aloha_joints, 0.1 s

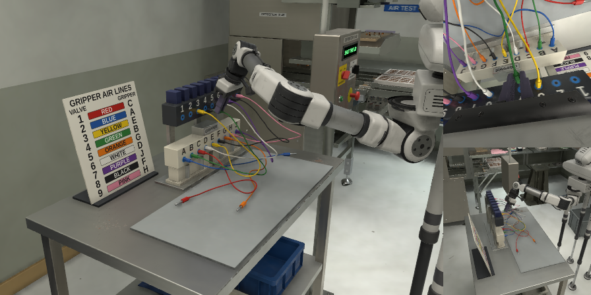R joints -35 108 79 92 -91 -82 -47, 838 -141 257, 42 -10 -90, 22 98 -1, 13. Torso joints 685. Base. Camera 346 1189 652, 32 -88 -35, -94 -34 0
[-0.619, 1.891, 1.379, 1.599, -1.580, -1.427, -0.817, 0.11, 0.685, 0.000, 0.000, 0.000]

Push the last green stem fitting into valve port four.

[-0.606, 1.890, 1.380, 1.574, -1.583, -1.432, -0.805, 0.00, 0.685, 0.000, 0.000, 0.000]
